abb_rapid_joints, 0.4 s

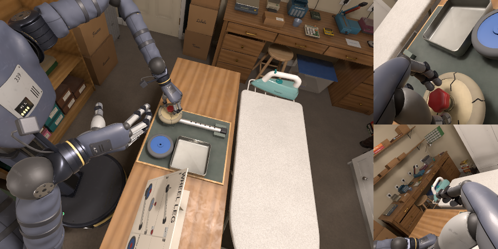R joints 40 27 -7 136 -113 75 -96, 440 -60 491, -2 96 -27, 100 4 7, 96, tips 15 -12 123, 21 106 124, 4 106 125, -13 107 122, -28 104 102. L joints 104 54 -138 103 68 -17 30, 536 250 110, 0 0 -100, -82 57 0, 44, tips 15 -17 124, 24 -76 125, 6 -76 125, -10 -41 66, -21 -39 60. Torso joints 797. Camera 576 -346 888, 5 55 -83, 99 8 11
T_ROB_R: MoveAbsJ [39.5,27.3,-6.7,135.6,-112.9,75.4,-96.0], vmax, fine, tool0;
T_ROB_R: g_MoveTo 96.0;
T_ROB_R: Set_thumb [14.9,-12.0,123.1];
T_ROB_R: Set_index [21.1,105.6,124.2];
T_ROB_R: Set_middle [3.9,106.3,125.3];
T_ROB_R: Set_ring [-12.5,106.7,121.6];
T_ROB_R: Set_little [-28.1,104.3,102.2];
T_ROB_L: MoveAbsJ [104.4,54.0,-138.5,103.4,67.7,-17.0,30.5], vmax, fine, tool0;
T_ROB_L: g_MoveTo 44.4;
T_ROB_L: Set_thumb [15.0,-16.8,124.1];
T_ROB_L: Set_index [23.6,-76.2,125.2];
T_ROB_L: Set_middle [6.2,-76.3,125.3];
T_ROB_L: Set_ring [-9.6,-40.6,66.3];
T_ROB_L: Set_little [-21.4,-38.9,59.8];
Set_torso [797.3];

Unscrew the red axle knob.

T_ROB_R: MoveAbsJ [38.7,27.3,-6.6,135.8,-113.1,75.1,-96.4], vmax, fine, tool0;
T_ROB_L: MoveAbsJ [101.3,55.4,-134.7,103.5,64.4,-19.3,32.9], vmax, fine, tool0;
T_ROB_L: g_MoveTo 34.6;
T_ROB_L: Set_thumb [15.6,-25.0,123.1];
T_ROB_L: Set_index [23.6,-71.2,125.2];
T_ROB_L: Set_middle [6.2,-71.4,124.3];
T_ROB_L: Set_ring [-9.6,-40.8,66.1];
T_ROB_L: Set_little [-21.4,-38.9,59.7];
Set_torso [801.0];
